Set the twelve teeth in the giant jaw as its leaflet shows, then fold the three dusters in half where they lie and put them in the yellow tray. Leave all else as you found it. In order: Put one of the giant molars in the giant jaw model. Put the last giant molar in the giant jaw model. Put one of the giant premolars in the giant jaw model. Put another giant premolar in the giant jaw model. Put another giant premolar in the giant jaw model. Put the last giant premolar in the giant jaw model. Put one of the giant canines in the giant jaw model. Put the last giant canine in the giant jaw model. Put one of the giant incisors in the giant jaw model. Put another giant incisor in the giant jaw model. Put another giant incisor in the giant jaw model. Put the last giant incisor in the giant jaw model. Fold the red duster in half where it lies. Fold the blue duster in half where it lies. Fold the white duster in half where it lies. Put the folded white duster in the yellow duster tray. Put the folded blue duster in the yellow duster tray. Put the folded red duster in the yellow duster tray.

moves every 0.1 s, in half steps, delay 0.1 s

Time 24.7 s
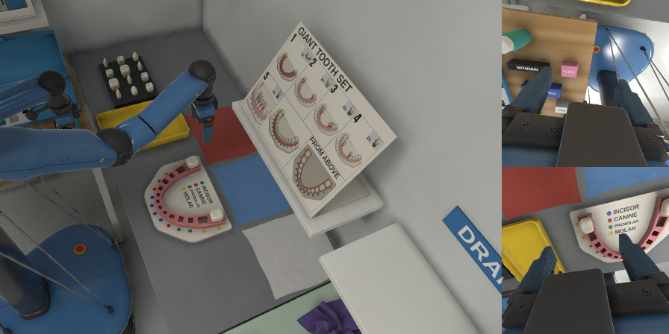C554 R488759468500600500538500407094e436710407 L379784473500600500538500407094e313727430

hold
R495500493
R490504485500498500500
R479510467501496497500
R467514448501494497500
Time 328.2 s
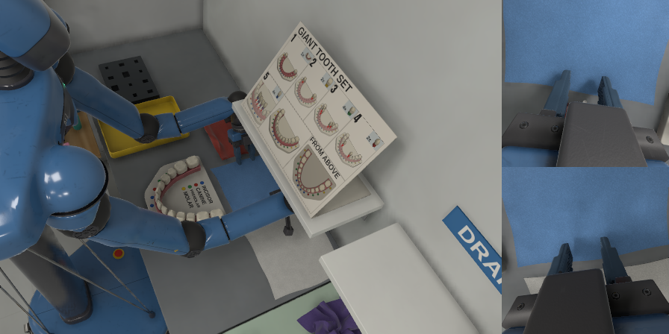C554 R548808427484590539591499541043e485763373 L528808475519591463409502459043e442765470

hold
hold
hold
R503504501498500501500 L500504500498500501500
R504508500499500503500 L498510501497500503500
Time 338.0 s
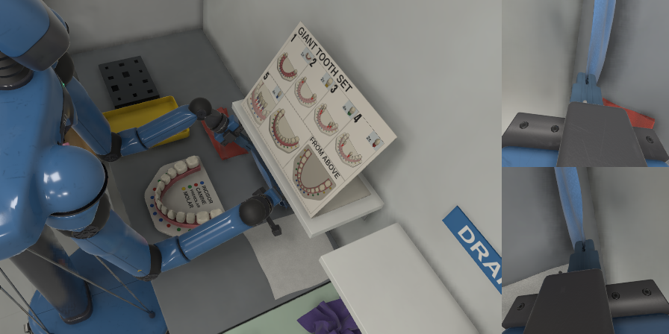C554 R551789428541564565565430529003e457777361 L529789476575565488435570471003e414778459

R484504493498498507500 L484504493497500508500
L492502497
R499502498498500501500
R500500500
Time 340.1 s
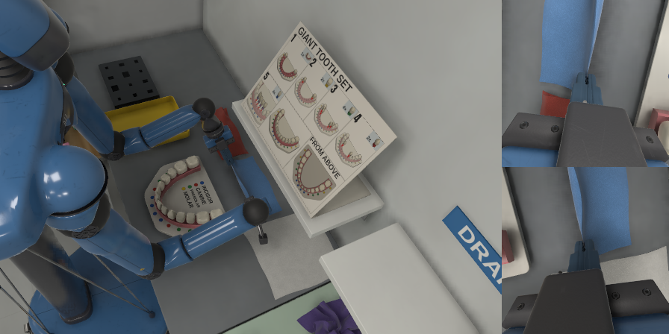C554 R534804421507586550587471539003e459777362 L513804468541587472413529461003e416777460

R484526491490500523500 L484526491491500521500
R489518494491498516500 L487518494493500516500
R492512497494500511500 L492512497495500510500
R496504500498500505500 L497504499498500505500
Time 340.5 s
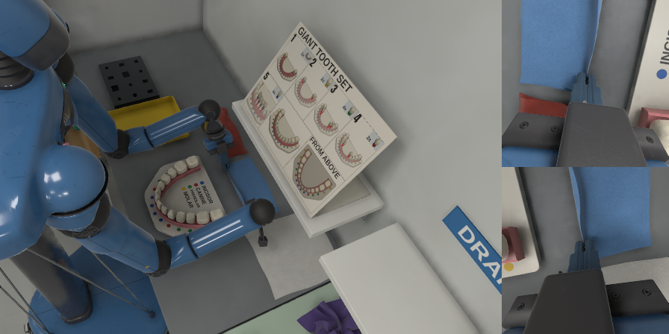C554 R532809419494590544590486541003e463775364 L510809467529590467410514459003e419776461

R497500499
hold
hold
R500500500500500500523 L500500500500500500523
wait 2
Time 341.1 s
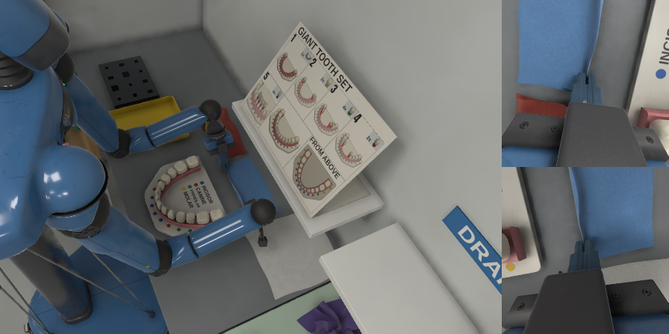C554 R531810419493590543590488541003e463775364 L510810467528590466410513459003e420776461

hold
hold
hold
hold
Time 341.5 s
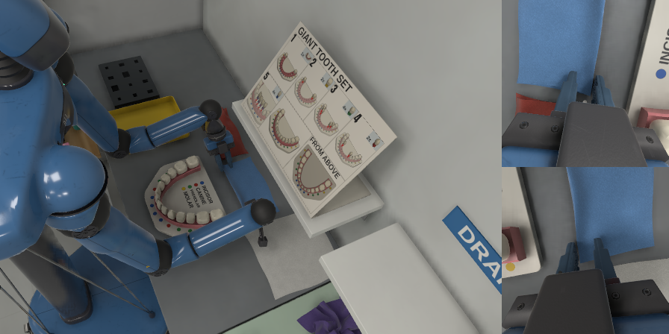C554 R531810419493590543590488541026e463775364 L510810467528590466410513459026e420776461

R500498500
R500496500 L498498501
R500492500501500497500 L497494499501500497500
R500488500503500492500 L499488498503500492500
R500482500506500487500 L502480499506500487500
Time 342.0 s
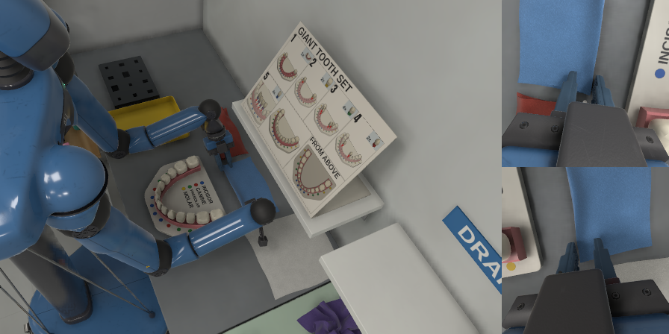C554 R531809419494590544590486541026e463775364 L510809467529590467410514459026e420776461

R503476501508500482500 L503474501508500482500
R505474502509500479500 L505474502509500479500
R505476502509500479500 L508476503509500479500
R505484502 L505486502
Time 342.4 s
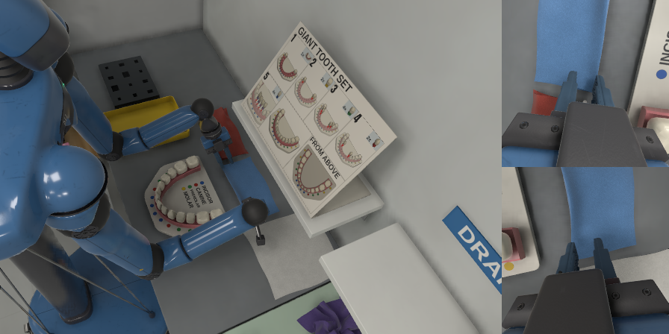C554 R532804420506587549587471540026e459777362 L511804467541587473413529461026e415778459

R503494501
hold
L500500500
R499500498502500499517 L499498498499500498517
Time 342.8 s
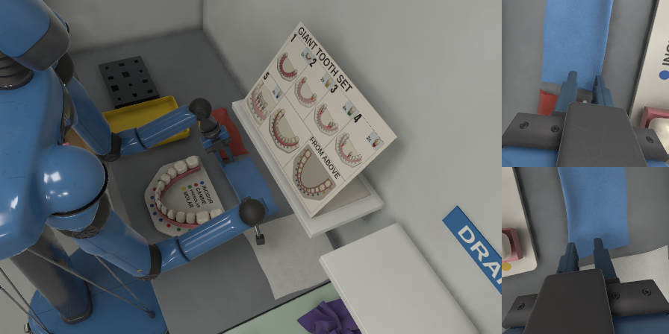C554 R533802420509586550586468539026e457777361 L511802467544586474414532461026e414778459

R507500491 L507498491
R520500479 L520498479
R539498461499500498500 L540498461499502498500
R554498445 L556498444497502497500
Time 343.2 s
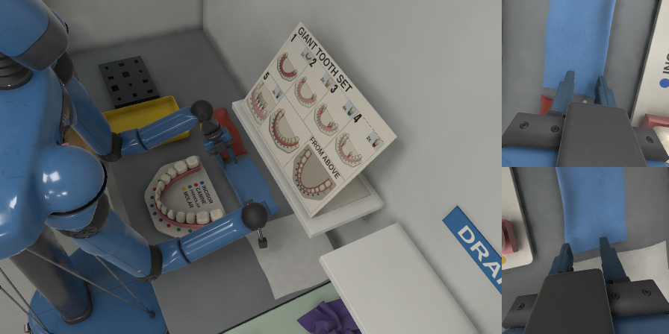C554 R536802417510585551586467539043e458777361 L514802464545585473414533461039e415778459

R558500434 L561498436495502498500
R559500432498500501500 L561498431496502500500
R559502430495502504500 L560500427494502502500
R556504429494502507500 L558502428491500505500
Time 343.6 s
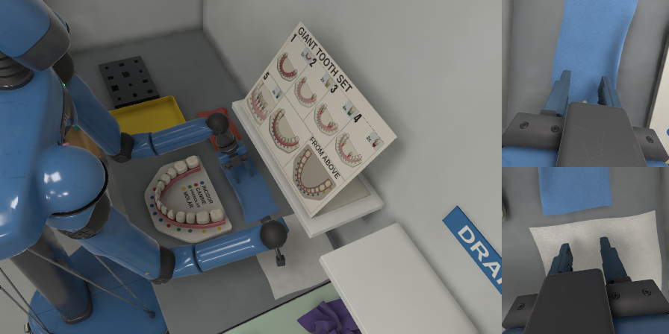C554 R549803402509586550586468539043e466775359 L528802449545584470414532461043e424775457

R556504429495500508500 L556504429490500506500
R558504428493500509500 L555502427491502505500
R558504428492502507500 L557502426492502507500
R555506431492502507500 L555504431490502508500
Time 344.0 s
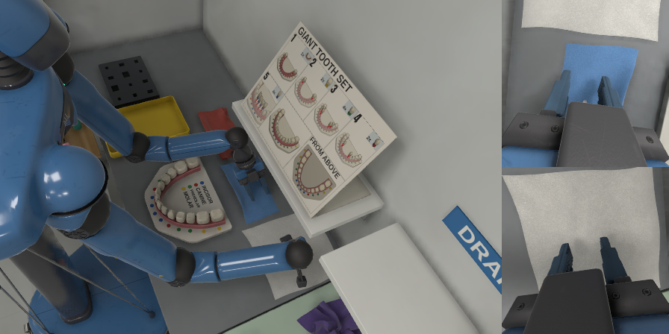C554 R562804386504589546588476540043e480768355 L541803433540584464412525460043e437769453

R547510439492500512500 L549508438489500511500
R542512447491500516500 L544512447491500514500
R539514452489500517500 L540514454489500517500
R535514458489500517500 L533514459488500520500
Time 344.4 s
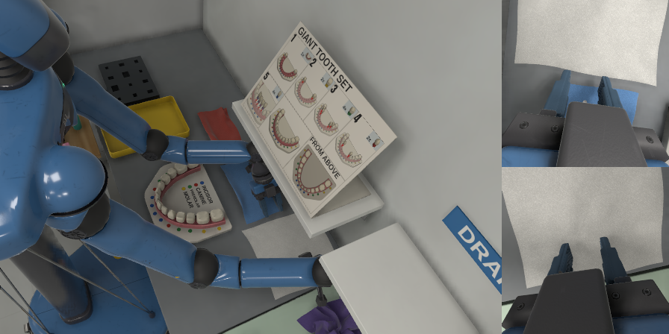C554 R572806373494591541590487541043e494758351 L552806420532585457410513459043e452759449

R525510471492500514500 L524510469491500514500
R514506482495502508500 L514506482495500508500
R505502490 L506502493
R501498497498500501500
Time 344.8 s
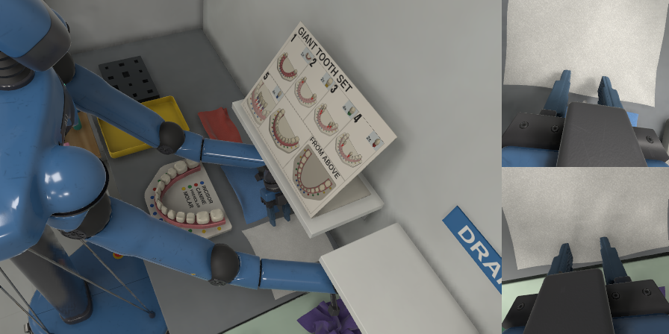C554 R578809367486592537591498541043e506746349 L557808414523585452409502459043e464747447

L498498501
R500500500500500500500
hold
hold
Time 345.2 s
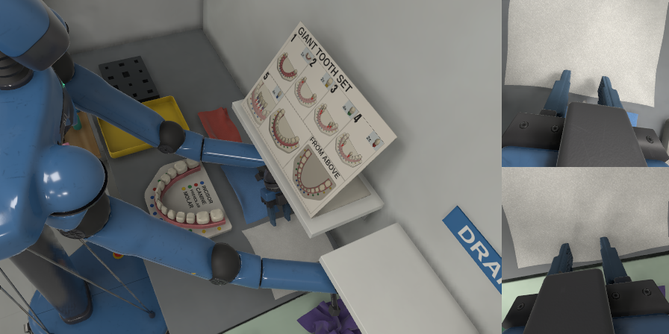C554 R578809367485592536591498541043e507745349 L557808414523585452409502459043e465746447

R502504499499500503500 L496504501499500503500
R504508499 L494510502
R502508499 L498512501
R499510498 L500512500
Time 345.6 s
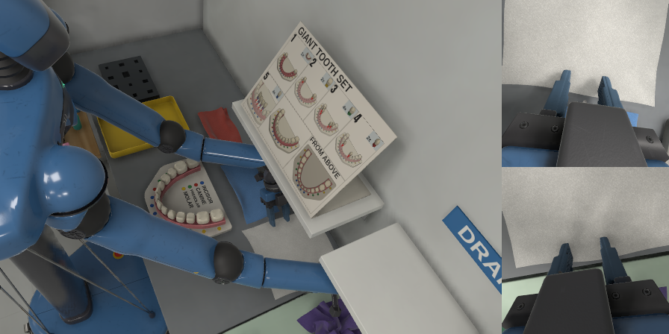C554 R578810367484592536591500541043e509742349 L557809414522585452409501459043e465746447

R499510498 L500508500
R500508500 L500506500
R500506500 L498506501501500502500
R500506500
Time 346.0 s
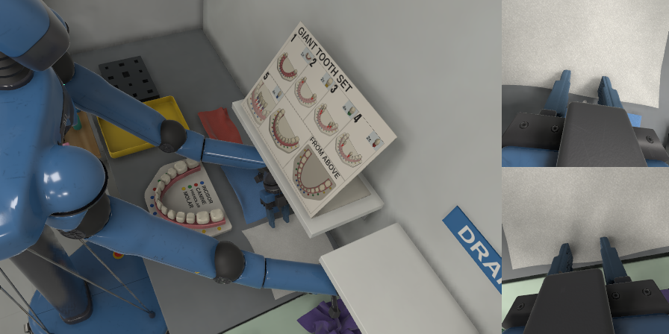C554 R578812367484592536591500541043e509742349 L557811414522585452409501459043e465745447

L500504500
hold
hold
R500506500500500500497 L500504500500500500497
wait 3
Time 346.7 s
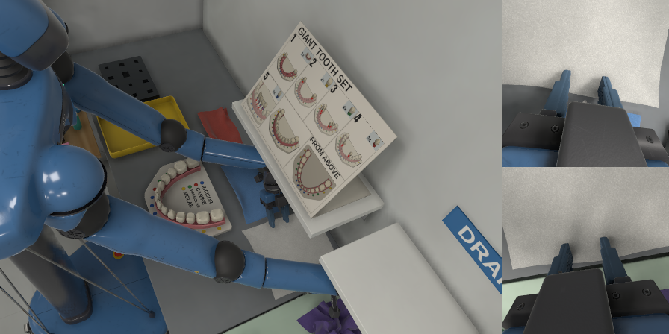C554 R578812367484592536591500541043e510741349 L557811414522585452409500459043e466744447

R500506500500500500497 L500504500500500500497
hold
R500506500500500500497 L500504500500500500497
hold
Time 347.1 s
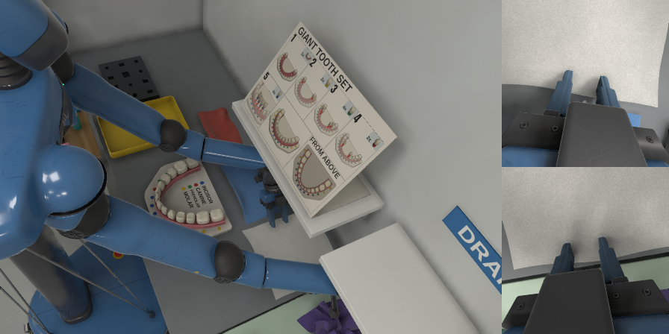C554 R578812366484592536591500541038e509741349 L556811414522585452409500459037e466745447

R501506502500500500497 L503504501501500502497
hold
R500506500500500500497 L500504500500500500497
hold
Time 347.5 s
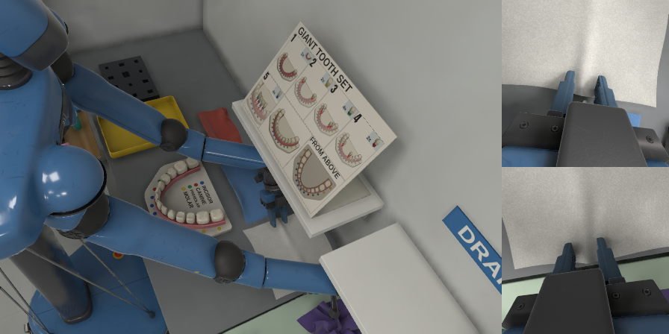C554 R578812366484592536591500541034e510741349 L556811414521585452409500459032e466744447

R500506500500500500497 L500504500500500500497
hold
R501506502500500500497 L500504500500498500497
hold
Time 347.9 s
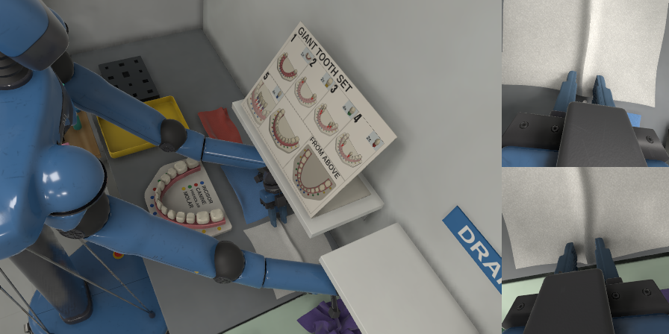C554 R578812366484592536591500541029e509741349 L556811414522585451409500459027e466745447

R500506500500500500497
hold
hold
hold
R500506500500500500497 L500504500503500501497
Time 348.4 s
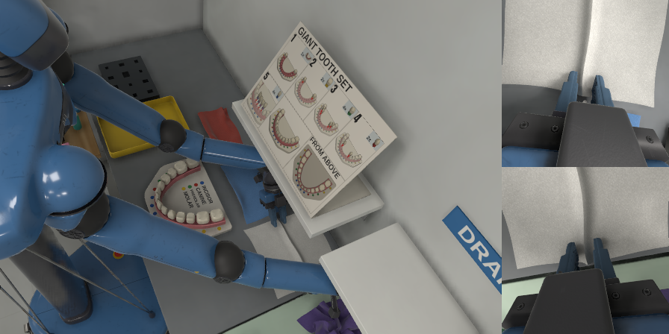C554 R578812366484592536591500541025e509741349 L556811414522584451409500458024e465745447

hold
R500506500500500500497
L502504499500500500497
R501506502501500502497
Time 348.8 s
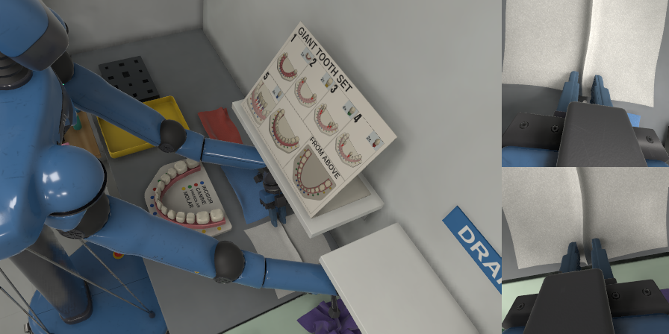C554 R578812366484592536591500541021e509741349 L556811414522585452409500458022e465745447

L501504502500500500497
R500506500500500500497
L500504500500500500497
R498506501500500500497
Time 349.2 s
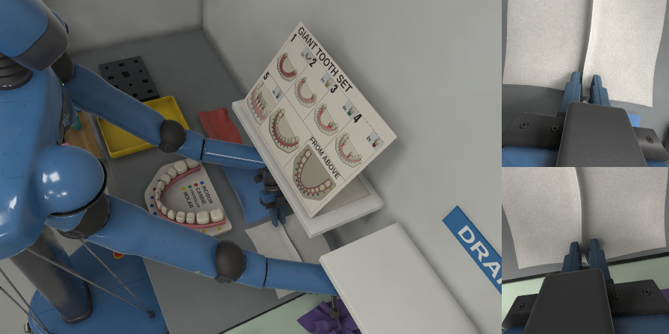C554 R578812367484592536591500541016e510741349 L556811414522585452409500459018e465745447

L500504500500500500497
R498506501500500500497
L503504501501500502497
R500506500499500503497
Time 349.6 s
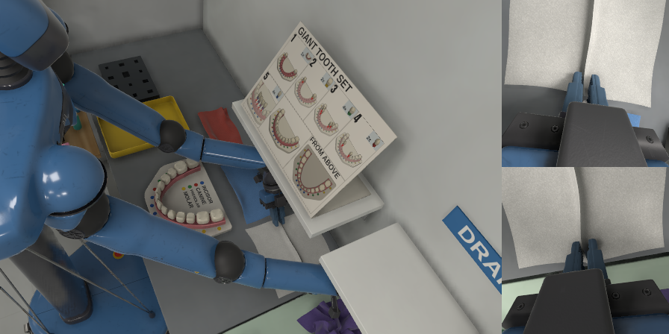C554 R578812367485592536591499541011e509741349 L556811414523585452409501459013e465745447

L500504500500500500497
R500506500500498500497
L500504500500500500497
hold
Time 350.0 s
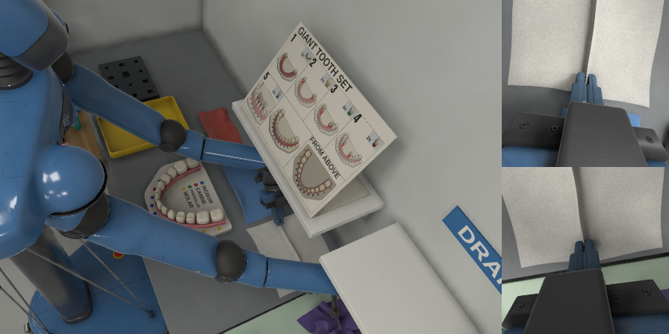C554 R578812367484592536591500541003e510740349 L557811414522585452409500459004e466745447

hold
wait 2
L500504500501500502507
hold
hold
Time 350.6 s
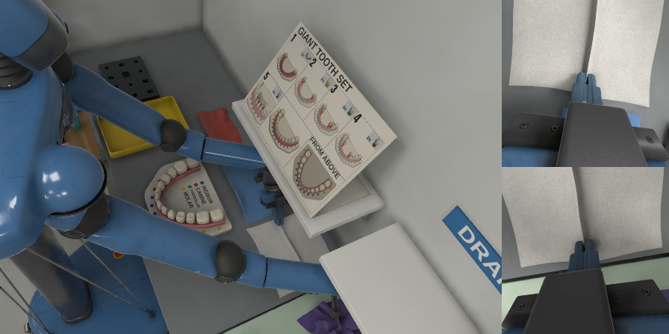C554 R578812367484592536591500542003e510740349 L557811414522585452409500458002e466745447

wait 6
R500504500
hold
hold
hold
L500502500
hold
hold
R500500500500502496500 L502498499502500495500
R501494502503502490500 L502492499505500490500
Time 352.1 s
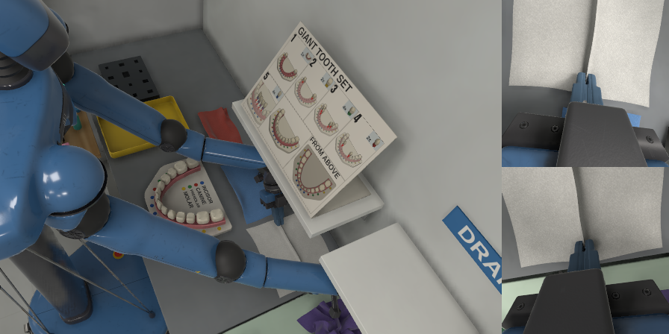C554 R578812367484592536591499541003e510740349 L557811414522585452409500458003e466744447

R501486502509500484500 L502484499508500482500
R503480501512498476500 L502480499510502477500
R501478502513500473500 L502478499511500474500
R503476501513500472500 L503476501513500472500
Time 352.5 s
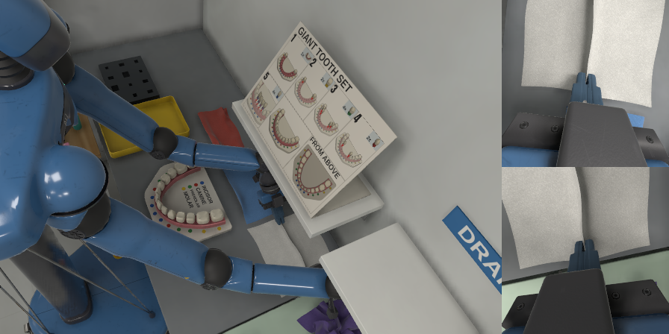C554 R579809367498591542590484541003e502751348 L557808414534584457410516460003e459753446

R503478501513500472500 L503478503512500470500
R503478503513500472500 L504478500513500472500
R505476502513500472500 L505476502513500472500
R505474502514500471500 L505472502513500472500
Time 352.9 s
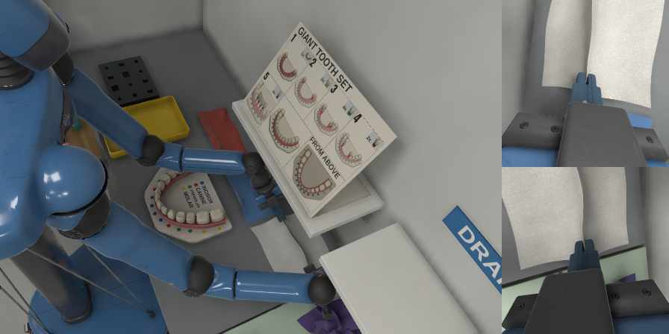C554 R580803367517585550584461538003e492760347 L558803414552578466416540462003e449761445

R506470504514500471500 L507470502512500470500
R508466505514500471500 L510466505514500469500
R513462506514500471500 L511462506514500469500
R516462507513500472500 L513462506513500472500
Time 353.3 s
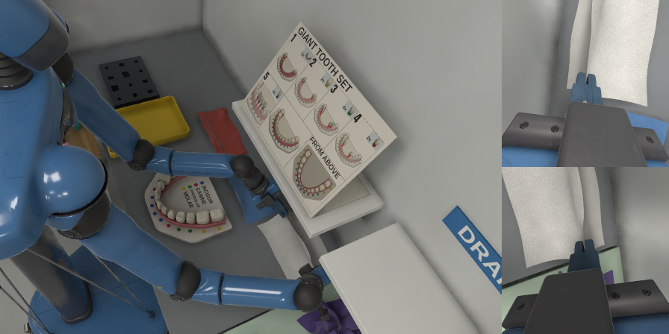C554 R581796368535573559572439533003e484766345 L560796415569567473428561468003e442766444

R516462509511500474500 L516462507511500474500
R518462508511500474500 L518464508510500475500
R520462507512500476500 L521462509510500477500
R523464510511500479500 L523464510510498477500
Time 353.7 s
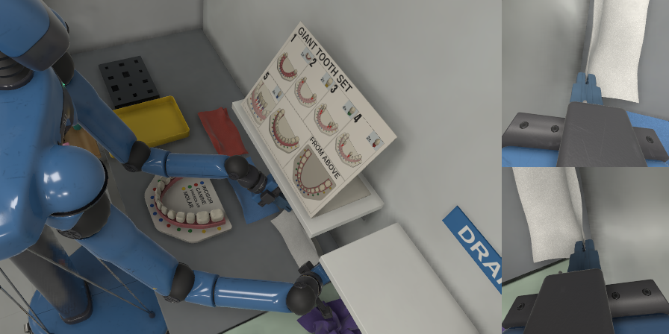C554 R585788370548559565558423527003e480768345 L563787417581554478441577474003e438768444

R528474513508500482500 L528474513508498482500
R531488514504500488500 L531490514505500490500
R527506513 L527504513
R516520509501500502500 L514518508498500501500
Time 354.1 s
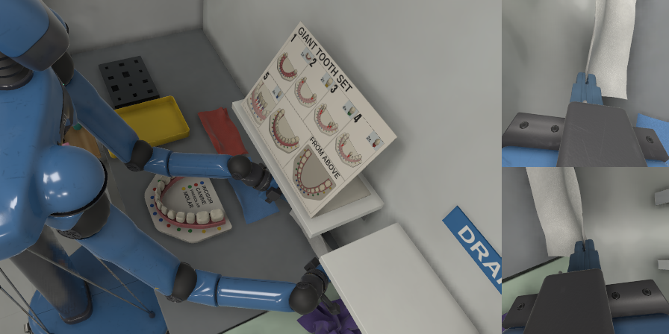C554 R592783373554550568549416523003e481767345 L570783420587546481451584478003e440767444

R497520499497500508500 L497518499496500506500
R479514491494502513500 L479514491494500513500
R466510485493502516500 L466510485495500515500
R459506482493500516500 L459508482493500516500
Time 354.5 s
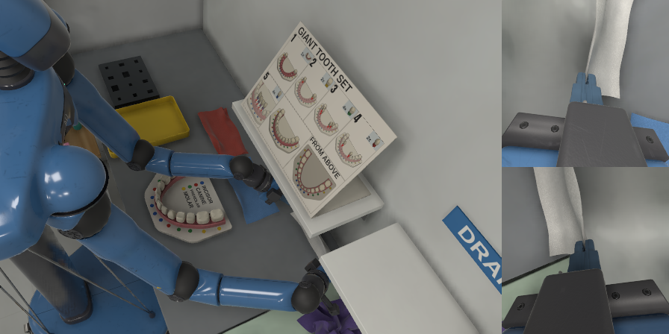C554 R590788372551556566555420525003e482767345 L568787419584551480445580475003e441767444

R459506482493498516500 L459508482493500516500
R461510483493500516500 L461508483493500516500
R466510483493500516500 L466508485493500516500
R469508486494500513500 L469510486493500516500
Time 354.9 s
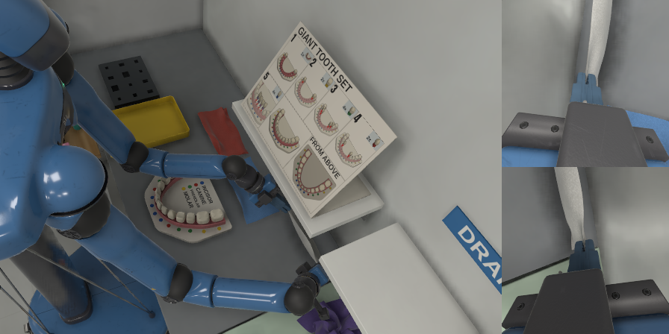C554 R581789368544565562564429529003e479769345 L559789415577559477437572471003e437769444

R475506490495500510500 L476506488495500510500
R483504494497500508500 L484504493498502507500
L492502497
hold
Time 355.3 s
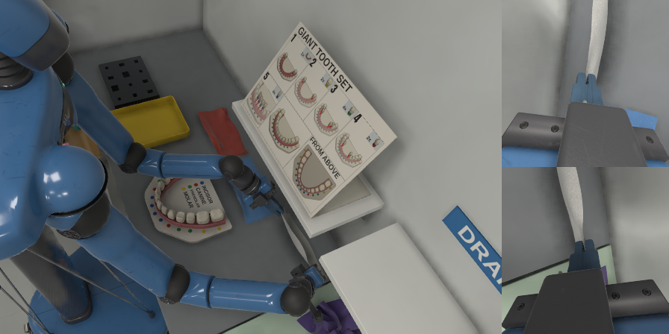C554 R576791366539569560569434531003e477770345 L555790413572564475431566470003e436770443

R500500500500498500500
hold
R500498500
hold
hold
